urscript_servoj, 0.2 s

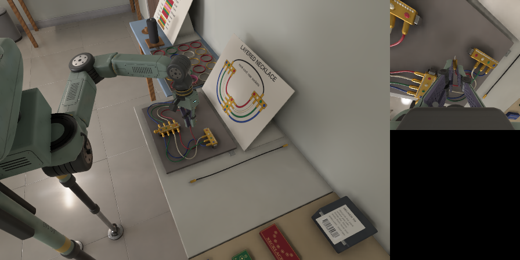R joints -81 95 79 117 77 88 111, 645 120 873, 9 -15 -98, 50 -85 18, 7. Torso joints 608. Base. Camera 441 -496 1593, 21 61 -77, 94 -35 -2
servoj([-1.4054, 1.6544, 1.3844, 2.0459, 1.3477, 1.5321, 1.9425])
rq_move(239)
set_torso([0.608])
set_base([0.000, 0.000, 0.0000])

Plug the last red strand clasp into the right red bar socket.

servoj([-1.4532, 1.5383, 1.3438, 2.0695, 1.2735, 1.5299, 2.2421])
rq_move(255)
set_base([0.000, 0.000, 0.0002])
